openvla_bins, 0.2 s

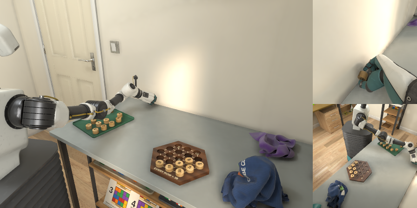R -38 -26 1455, 15 37 92, 98 6 -18, 19, tips 15 24 125, 16 72 125, 6 44 74, -10 40 67, -21 39 59. Base. Camera 1359, -1 -92 -40

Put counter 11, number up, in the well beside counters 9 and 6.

128 128 128 128 128 128 47 128 131 128 128 127 128 128 128 128 128 128 128 128 128 128 128 128 128
